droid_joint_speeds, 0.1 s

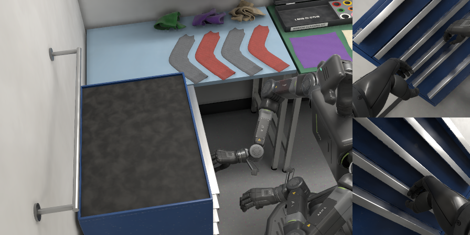R joints 31 47 -74 103 -62 -62 114, 503 -205 633, 74 -1 -67, 67 -1 74, 11, tips 15 33 125, 21 60 125, 4 58 124, -13 61 122, -27 64 109. L joints 81 34 -120 137 -7 -89 105, 383 58 712, 33 -9 -94, -91 24 -34, 44, tips 15 -17 124, 21 -77 125, 4 -76 125, -13 -77 122, -28 -79 109. Torso joints 174. Base. Camera 726 1044 2286, -5 -70 -72, -99 14 -6

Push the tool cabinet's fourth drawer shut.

[0.00, 0.00, 0.00, 0.00, 0.00, 0.00, 0.00, 0.82, 0.000, 0.000, 0.000, 0.000, 0.009, 0.002, 0.001, 0.026, 0.010, 0.000, 0.000, 0.000, 0.000, 0.000, 0.000, 0.00, 0.00, 0.00, 0.00, 0.00, 0.00, 0.00, 0.54, 0.000, 0.000, 0.000, 0.000, 0.000, 0.000, 0.000, 0.000, 0.000, 0.000, 0.000, 0.000, 0.000, 0.000, 0.000, 0.000, 0.000, 0.000, 0.00]
